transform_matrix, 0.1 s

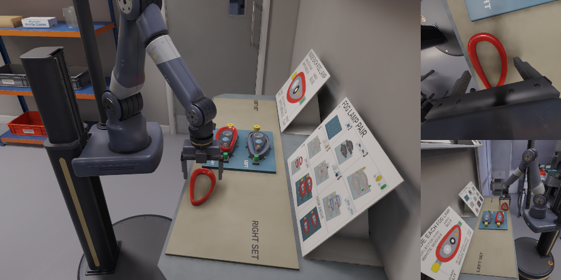R 329 -230 53, 0 0 -100, 99 -11 0, 100. Base. Camera 307 -953 625, 6 85 -52, 100 -7 -1
matrix: 0.111 0.994 0.005 0.329 0.994 -0.111 -0.001 -0.230 0.000 0.005 -1.000 0.053; gripper: 0.100
base: 0.000 0.000 0.000

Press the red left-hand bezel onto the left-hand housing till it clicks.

matrix: 0.111 0.994 0.004 0.330 0.994 -0.111 0.000 -0.230 0.000 0.004 -1.000 0.040
